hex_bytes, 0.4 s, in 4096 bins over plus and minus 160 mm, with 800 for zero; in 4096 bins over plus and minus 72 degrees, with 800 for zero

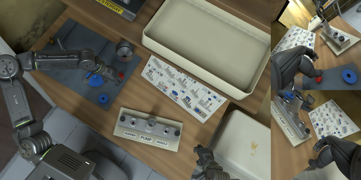R 332 1124 88, 0 100 0, -5 0 100, 33, tips 13 17 104, 20 62 105, 5 62 105, -8 34 55, -18 32 50. L -59 1081 420, 1 100 0, -98 1 18, 36, tips 13 -16 105, 20 -64 105, 5 -64 105, -8 -34 55, -18 -32 50. Base. Camera 1251, 5 94 33, 100 -5 0

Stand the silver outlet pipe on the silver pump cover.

7FC7FE7FF800800800975800800800800800800800800800800800800800800800518BC78D77FA80F71E93280B7EA8057FE82A7F77FF821806800800800800800800800800800
